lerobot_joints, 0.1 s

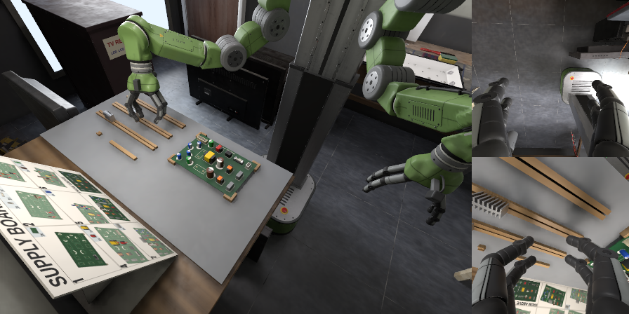R joints 33 -2 48 68 148 132 -15, 513 -392 77, 27 16 -95, -49 87 1, 50, tips 19 -33 146, 18 33 146, -18 33 147, -18 -33 146. L joints 32 -36 85 68 69 -158 127, 370 378 117, 0 0 -100, 0 -100 0, 126, tips 18 74 147, 18 -74 147, -18 -74 147, -18 74 147. Torso joints 770. Base. Camera 844 175 579, -56 -33 -76, -57 82 5
{"right_j1.pos": 32.8, "right_j2.pos": -2.3, "right_j3.pos": 48.4, "right_j4.pos": 67.6, "right_j5.pos": 148.5, "right_j6.pos": 132.2, "right_j7.pos": -15.1, "right_grip.pos": 40, "right_thumb_x.pos": 18.5, "right_thumb_y.pos": -33.1, "right_thumb_z.pos": 146.5, "right_index_x.pos": 18.4, "right_index_y.pos": 33.0, "right_index_z.pos": 146.3, "right_middle_x.pos": -18.4, "right_middle_y.pos": 32.7, "right_middle_z.pos": 146.7, "right_ring_x.pos": -18.4, "right_ring_y.pos": -32.8, "right_ring_z.pos": 146.4, "left_j1.pos": 32.1, "left_j2.pos": -35.9, "left_j3.pos": 84.5, "left_j4.pos": 67.8, "left_j5.pos": 68.8, "left_j6.pos": -158.0, "left_j7.pos": 126.6, "left_grip.pos": 100, "left_thumb_x.pos": 18.4, "left_thumb_y.pos": 74.0, "left_thumb_z.pos": 146.6, "left_index_x.pos": 18.4, "left_index_y.pos": -74.1, "left_index_z.pos": 146.5, "left_middle_x.pos": -18.4, "left_middle_y.pos": -74.1, "left_middle_z.pos": 146.5, "left_ring_x.pos": -18.4, "left_ring_y.pos": 74.1, "left_ring_z.pos": 146.5, "t1.pos": 769.7, "forward.pos": 0.0, "left.pos": 0.0, "turn_left.pos": 0.0}

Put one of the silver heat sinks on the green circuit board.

{"right_j1.pos": 37.5, "right_j2.pos": 3.5, "right_j3.pos": 43.3, "right_j4.pos": 66.5, "right_j5.pos": 149.3, "right_j6.pos": 126.5, "right_j7.pos": -0.5, "right_grip.pos": 40, "right_thumb_x.pos": 18.5, "right_thumb_y.pos": -33.2, "right_thumb_z.pos": 146.4, "right_index_x.pos": 18.4, "right_index_y.pos": 33.1, "right_index_z.pos": 146.2, "right_middle_x.pos": -18.4, "right_middle_y.pos": 33.0, "right_middle_z.pos": 146.8, "right_ring_x.pos": -18.4, "right_ring_y.pos": -33.0, "right_ring_z.pos": 146.4, "left_j1.pos": 32.1, "left_j2.pos": -35.8, "left_j3.pos": 84.5, "left_j4.pos": 67.9, "left_j5.pos": 68.7, "left_j6.pos": -158.0, "left_j7.pos": 126.6, "left_grip.pos": 100, "left_thumb_x.pos": 18.4, "left_thumb_y.pos": 74.0, "left_thumb_z.pos": 146.6, "left_index_x.pos": 18.4, "left_index_y.pos": -74.1, "left_index_z.pos": 146.5, "left_middle_x.pos": -18.4, "left_middle_y.pos": -74.1, "left_middle_z.pos": 146.5, "left_ring_x.pos": -18.4, "left_ring_y.pos": 74.1, "left_ring_z.pos": 146.5, "t1.pos": 769.7, "forward.pos": 0.0, "left.pos": 0.1, "turn_left.pos": 0.0}
